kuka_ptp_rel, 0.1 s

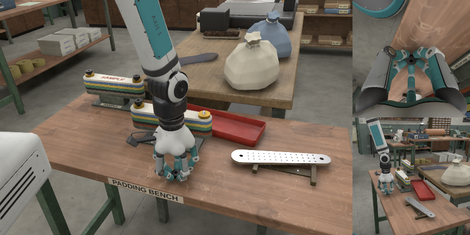R joints 35 45 118 0 17 1, 415 -247 817, 0 0 -100, 82 -58 0, 23, tips 0 -20 145, 19 -6 145, 11 15 145, -11 16 145, -18 -6 146. Torso joints 753. Base. Camera -136 -369 1333, 83 17 -53, 16 -99 -6

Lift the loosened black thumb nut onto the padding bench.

PTP_REL {A1 -0.04, A2 -0.79, A3 0.30, A4 -0.02, A5 0.52, A6 1.80}
GRIP(36.7)
SET_thumb({thumb_x 0.0, thumb_y -4.0, thumb_z 0.7})
SET_index({index_x 4.2, index_y -1.1, index_z 0.7})
SET_middle({middle_x 2.6, middle_y 3.6, middle_z 0.7})
SET_ring({ring_x -2.7, ring_y 3.1, ring_z 0.7})
SET_little({little_x -4.2, little_y -1.7, little_z 0.8})
